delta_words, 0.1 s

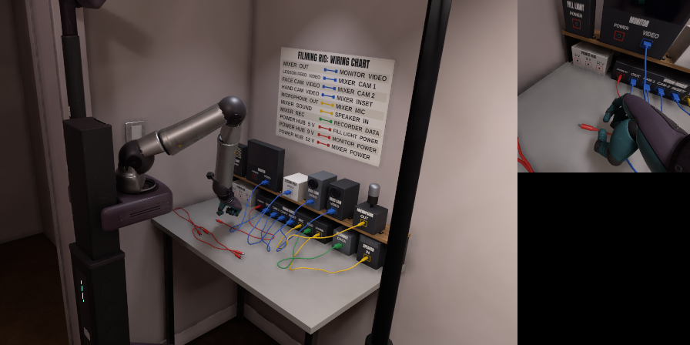R -110 805 1672, -34 90 26, 70 6 71, 6, tips 18 32 106, 18 62 108, 7 44 74, -10 40 66, -21 39 59. Base. Camera 858, 2 34 94, 100 -5 0

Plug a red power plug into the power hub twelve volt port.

R right 5 down 9 near 2 tipaway 2 ccw 13 tipright 3 close 1t500500500i500500500m500500500r500500499l500500500
